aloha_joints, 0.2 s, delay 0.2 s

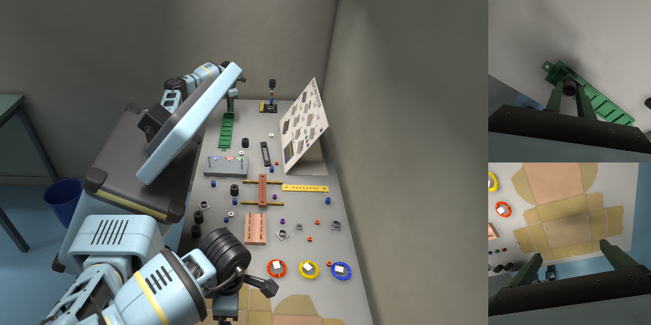R joints 33 116 23 125 126 -94 41, 340 -364 278, 0 0 -100, 0 -100 0, 110. L joints 129 101 -97 60 88 -90 -15, 255 807 72, 0 0 -100, 43 -90 0, 25. Torso joints 358. Base. Camera 388 -695 983, -3 76 -65, 100 4 0
[2.251, 1.757, -1.695, 1.043, 1.542, -1.574, -0.270, 0.23, 0.578, 2.029, 0.399, 2.177, 2.197, -1.638, 0.712, 1.00, 0.358, 0.000, 0.000, 0.000]

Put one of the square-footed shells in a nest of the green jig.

[2.219, 1.728, -1.767, 0.960, 1.600, -1.488, -0.311, 0.19, 0.577, 2.029, 0.399, 2.177, 2.196, -1.638, 0.712, 1.00, 0.358, 0.000, 0.000, 0.000]
